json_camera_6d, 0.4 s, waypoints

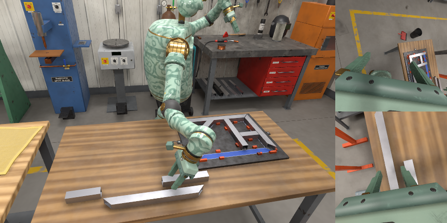R 21 257 790, -46 79 40, -17 -53 83, 52. L 459 -538 1393, 45 88 18, -22 30 -93, 110. Base. Camera 739, 3 -84 -54
{"right": {"position": [0.021, 0.257, 0.790], "rotation": [-0.870, -0.313, -0.380, -0.173, -0.528, 0.832], "gripper": 0.052}, "left": {"position": [0.459, -0.538, 1.393], "rotation": [0.868, -0.375, -0.325, -0.216, 0.303, -0.928], "gripper": 0.110}, "base": [0.000, 0.000, 0.000]}

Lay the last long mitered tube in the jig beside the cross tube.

{"right": {"position": [-0.042, 0.324, 0.810], "rotation": [-0.865, -0.316, -0.389, -0.180, -0.529, 0.830], "gripper": 0.052}, "left": {"position": [0.459, -0.539, 1.393], "rotation": [0.868, -0.375, -0.325, -0.217, 0.303, -0.928], "gripper": 0.110}, "base": [0.000, 0.000, 0.000]}
